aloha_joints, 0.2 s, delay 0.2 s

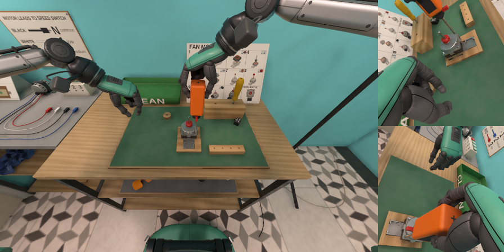R joints 119 43 -96 104 116 -58 -14, 471 -22 242, -1 1 -100, 31 95 1, 35, tips 9 20 124, 23 68 125, 7 72 125, -10 43 56, -22 42 51. L joints 115 66 -106 104 122 -60 -46, 485 200 154, 0 0 -100, -26 97 0, 7, tips 15 -31 125, 16 -62 126, 7 -44 74, -10 -40 66, -22 -39 60. Torso joints 225. Base. Head 0 39. Camera 148 0 454, 68 0 -74, 0 -100 0
[2.015, 1.155, -1.847, 1.813, 2.130, -1.048, -0.795, 0.07, 0.015, -0.031, 0.125, 0.016, -0.062, 0.126, 0.007, -0.044, 0.074, -0.010, -0.040, 0.066, -0.022, -0.039, 0.060, 2.083, 0.752, -1.678, 1.810, 2.027, -1.012, -0.240, 0.37, 0.009, 0.020, 0.124, 0.023, 0.068, 0.125, 0.007, 0.072, 0.125, -0.010, 0.043, 0.056, -0.022, 0.042, 0.051, 0.225, 0.000, 0.000, 0.000, 0.002, 0.681]

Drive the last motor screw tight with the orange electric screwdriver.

[2.019, 1.158, -1.846, 1.818, 2.129, -1.049, -0.792, 0.07, 0.015, -0.031, 0.124, 0.016, -0.062, 0.126, 0.007, -0.044, 0.074, -0.010, -0.040, 0.066, -0.021, -0.039, 0.060, 2.081, 0.736, -1.662, 1.765, 2.099, -1.056, -0.361, 0.21, 0.029, 0.069, 0.101, 0.020, 0.048, 0.118, 0.005, 0.046, 0.114, -0.010, 0.043, 0.056, -0.021, 0.041, 0.052, 0.224, 0.000, 0.000, -0.001, 0.001, 0.682]
